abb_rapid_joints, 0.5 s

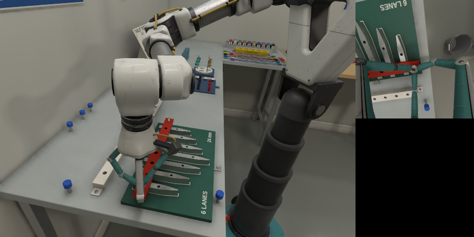R joints 65 15 -87 98 65 -89 61, 509 68 40, 0 1 -100, 93 37 0, 15, tips 0 -14 166, 11 6 167, -12 7 167. Torso joints 472. Base. Camera 552 404 473, -30 -79 -54, -95 31 7
MoveAbsJ [64.5,15.1,-87.1,98.1,64.8,-89.3,60.9], vmax, fine, tool0;
g_MoveTo 14.6;
Set_thumb [0.0,-14.0,166.3];
Set_index [11.4,6.2,167.2];
Set_middle [-12.5,6.6,167.0];
Set_torso [471.9];
Set_base [0.0,0.0,0.0];

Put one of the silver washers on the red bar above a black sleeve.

MoveAbsJ [64.1,14.7,-87.5,96.9,64.3,-88.6,60.4], vmax, fine, tool0;
g_MoveTo 0.3;
Set_thumb [0.0,-11.2,165.3];
Set_index [8.4,3.5,165.3];
Set_middle [-9.4,4.0,165.2];
